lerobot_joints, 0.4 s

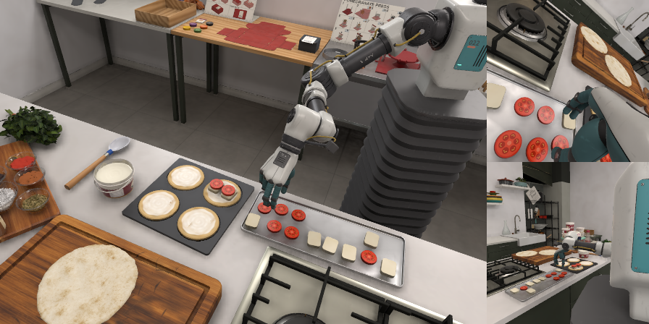R joints 5 52 92 32 -65 35, 459 -561 83, 0 0 -100, 87 -50 0, 53, tips 15 12 124, 23 81 126, 7 81 126, -10 40 66, -21 39 59. Torso joints 449. Base. Camera 1131 -634 758, -77 -3 -64, -10 99 6
{"j1.pos": 5.3, "j2.pos": 52.3, "j3.pos": 92.0, "j4.pos": 31.8, "j5.pos": -65.3, "j6.pos": 35.0, "grip.pos": 56, "thumb_x.pos": 15.0, "thumb_y.pos": 12.4, "thumb_z.pos": 124.5, "index_x.pos": 23.4, "index_y.pos": 81.1, "index_z.pos": 125.7, "middle_x.pos": 6.6, "middle_y.pos": 80.7, "middle_z.pos": 125.6, "ring_x.pos": -10.2, "ring_y.pos": 40.0, "ring_z.pos": 65.7, "little_x.pos": -21.3, "little_y.pos": 39.3, "little_z.pos": 59.2, "t1.pos": 448.9, "forward.pos": 0.0, "left.pos": 0.0, "turn_left.pos": 0.0}

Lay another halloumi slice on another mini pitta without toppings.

{"j1.pos": 14.5, "j2.pos": 33.1, "j3.pos": 96.4, "j4.pos": 13.4, "j5.pos": -78.8, "j6.pos": 33.3, "grip.pos": 56, "thumb_x.pos": 14.6, "thumb_y.pos": 12.2, "thumb_z.pos": 124.5, "index_x.pos": 23.3, "index_y.pos": 81.1, "index_z.pos": 125.7, "middle_x.pos": 6.6, "middle_y.pos": 81.2, "middle_z.pos": 125.8, "ring_x.pos": -10.2, "ring_y.pos": 39.9, "ring_z.pos": 65.8, "little_x.pos": -20.9, "little_y.pos": 39.4, "little_z.pos": 58.8, "t1.pos": 448.9, "forward.pos": 0.0, "left.pos": -0.1, "turn_left.pos": 0.0}
